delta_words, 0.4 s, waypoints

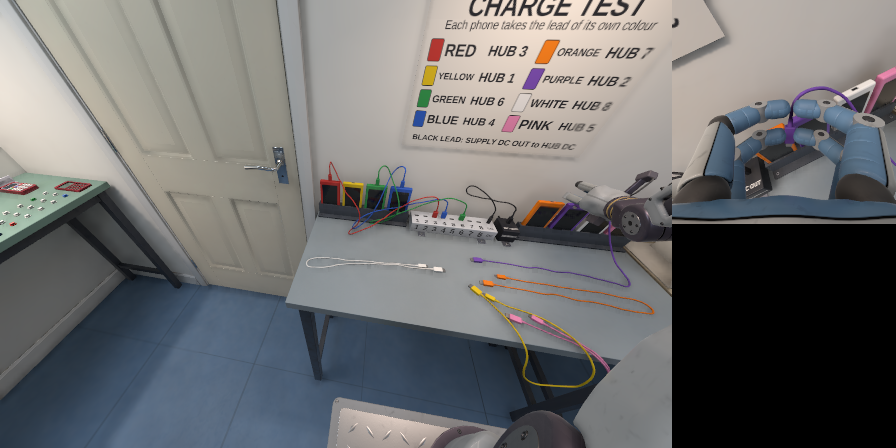R 704 372 526, 38 37 85, 83 26 -49, 2, tips 18 -1 129, 18 17 128, -18 18 131, -18 -6 132. Base. Head 9 42. Camera 1415, 0 67 74, 100 0 0

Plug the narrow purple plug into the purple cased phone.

R right 36 up 22 away 15 tipaway 11 ccw 13 tipright 17 close 2t500513490i500481489m500475484r500524481 B500500500 E500500
